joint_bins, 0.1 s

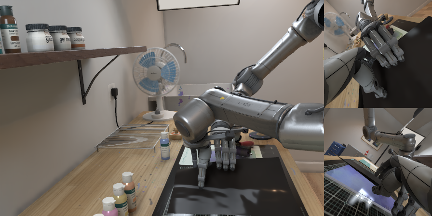R joints 44 22 -86 84 -14 16 57, 446 201 53, -4 64 -77, -5 76 64, 32, tips 15 27 134, 25 75 135, 6 75 135, -11 73 131. L joints 24 51 -39 110 83 -63 -47, 517 206 32, 0 -6 -100, -5 100 -6, 95, tips 10 5 134, 25 -106 135, 7 -106 136, -11 -102 131. Torso joints 793. Camera 445 988 406, 22 -95 -21, -97 -21 -7

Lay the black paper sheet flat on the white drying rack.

128 128 128 128 128 128 128 62 128 129 128 128 127 128 128 127 128 128 127 128 128 128 128 128 128 128 128 226 128 128 128 128 128 128 128 128 128 128 128 128 128
